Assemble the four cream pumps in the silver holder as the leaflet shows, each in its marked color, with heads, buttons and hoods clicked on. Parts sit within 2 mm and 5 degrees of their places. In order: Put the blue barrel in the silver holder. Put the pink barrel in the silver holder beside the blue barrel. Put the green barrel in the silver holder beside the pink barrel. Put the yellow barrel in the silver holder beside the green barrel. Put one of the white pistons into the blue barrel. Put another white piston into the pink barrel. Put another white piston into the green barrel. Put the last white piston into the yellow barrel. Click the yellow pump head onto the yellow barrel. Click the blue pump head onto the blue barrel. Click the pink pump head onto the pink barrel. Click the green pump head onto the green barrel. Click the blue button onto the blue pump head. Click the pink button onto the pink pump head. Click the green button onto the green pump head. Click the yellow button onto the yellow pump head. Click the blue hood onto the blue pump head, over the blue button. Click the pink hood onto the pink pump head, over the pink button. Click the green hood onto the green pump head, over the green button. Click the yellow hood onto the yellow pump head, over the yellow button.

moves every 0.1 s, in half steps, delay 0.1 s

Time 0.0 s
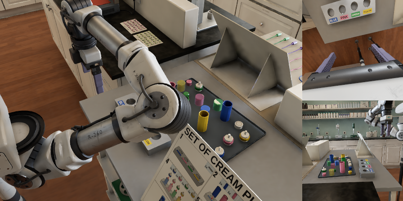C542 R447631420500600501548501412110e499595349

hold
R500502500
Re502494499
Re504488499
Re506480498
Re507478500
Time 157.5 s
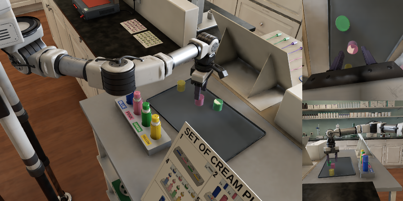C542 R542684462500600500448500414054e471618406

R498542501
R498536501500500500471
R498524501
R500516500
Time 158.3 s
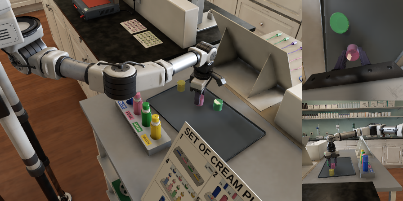C542 R541693462500600500448500414035e471622406

R500500500500500500490
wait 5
R491486497
R479468495
R463440489
R448422484
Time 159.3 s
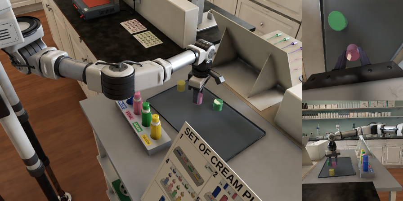C542 R538687461501600500448500414035e469618403

R435414479
R428418479
R425420479
R425422479
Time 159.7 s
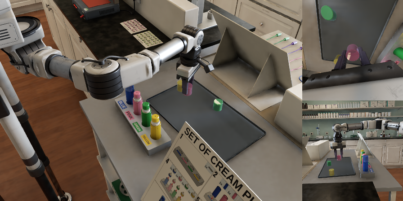C542 R524671457501600500448501414035e460608392

R418426476
R413434475
R406452472
R400472471
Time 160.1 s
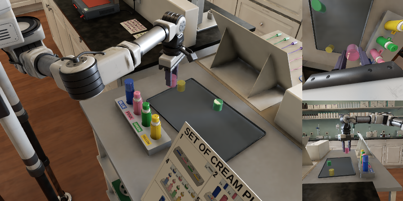C542 R507658452501600500448501414035e448600383

R395488470
R396496472
R407500474
R425504479
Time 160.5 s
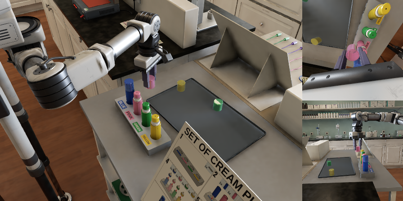C542 R487656446501600500448500414035e433598373

R449510486
R470514491
R488510496
hold
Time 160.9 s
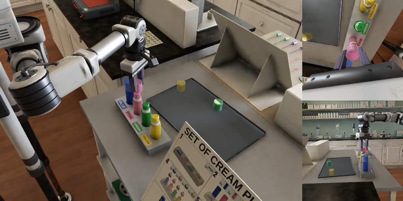C542 R480658444500600500448500414035e428599369

R500500500
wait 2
R498516501
R499530503
R499536503
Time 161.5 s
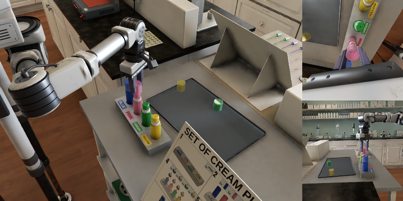C542 R479662444500600500448500414035e428600369

R498532501
R500526500
R500522500
R500518500
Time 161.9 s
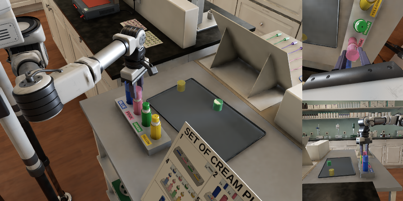C542 R479667444500600500448500414035e429603369

R500516500
R500514500
R501516502
R500516500
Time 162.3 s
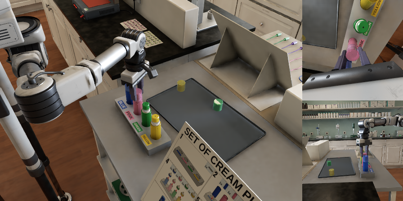C542 R479669444500600500448500414035e429604369

R500520500
R500524500
R500526500
hold
hold
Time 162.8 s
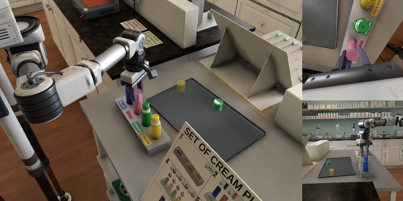C542 R479669444501600500448500414035e429604369

R501520502
R501514502
R500508500
R500502500
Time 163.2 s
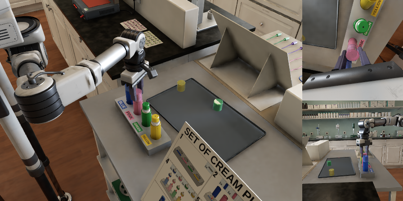C542 R479669444500600500448500414035e430604369

hold
hold
R500500500
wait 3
R500500500500500500514
hold
hold
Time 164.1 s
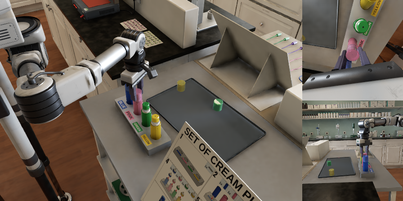C542 R479669444500600500448500414035e429604369

hold
hold
hold
R500486500
R503468501
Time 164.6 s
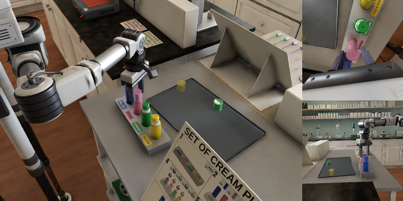C542 R479669444500600500448500414049e429604369

R507450500
R516446501500500500505
R534460504
R558482507
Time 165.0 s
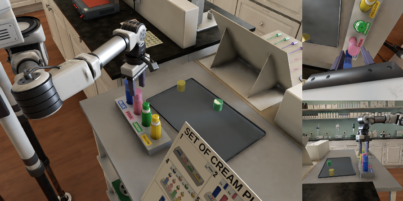C542 R481659444500600500448500414049e430599371

R584498510
R603502512
R613500513
R616500513500500500500
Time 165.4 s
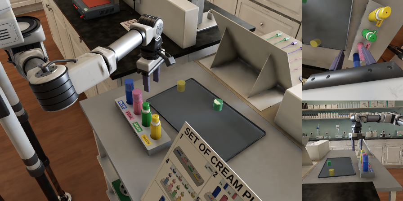C542 R499658446500600500448500414054e443600378

R618500514
R618504514
R616510513
R614518514
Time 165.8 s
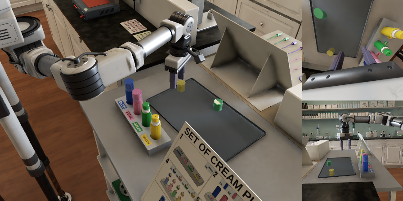C542 R525659450499600500448500414054e457603390

R610536512
R603552512
R596568509
R589576510
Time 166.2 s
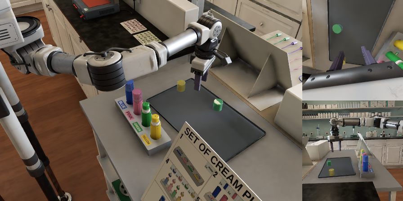C542 R543666452499600500448500414054e469610405

R579580509
R563576508
R542558505
R523536501
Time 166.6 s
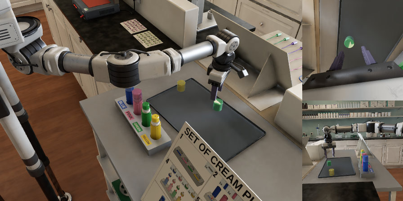C542 R558682454499600500448500414054e476619417

R510516500
hold
hold
hold
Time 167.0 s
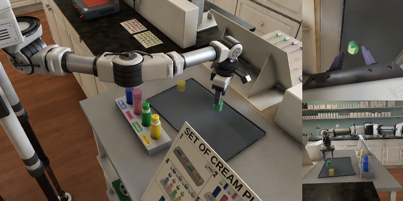C542 R559684454500600500448500414054e476620419

hold
R499518498
R497536499
R497544499
R498536501500500500471
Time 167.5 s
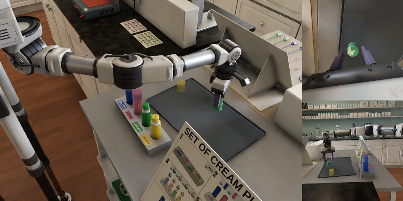C542 R559689453500600500448500414054e476623418

R500524500
R500516500
hold
hold
